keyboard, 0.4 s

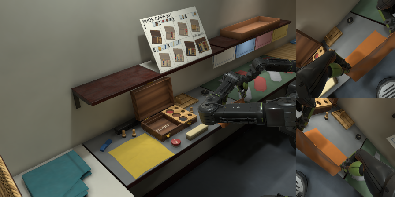R 537 817 1452, 16 98 -14, -73 21 64, 0, tips 17 46 125, 27 49 125, 5 41 122, -10 43 56, -22 42 51. L 377 817 1320, 12 98 -18, 51 -21 -83, 0, tips 14 -45 125, 27 -48 125, 5 -49 127, -10 -43 56, -22 -42 51. Base. Camera 913, -3 48 88, 100 6 0

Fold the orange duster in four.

R> a17 f16 w20 k1 l1 L> a15 f16 w19 k1 l1
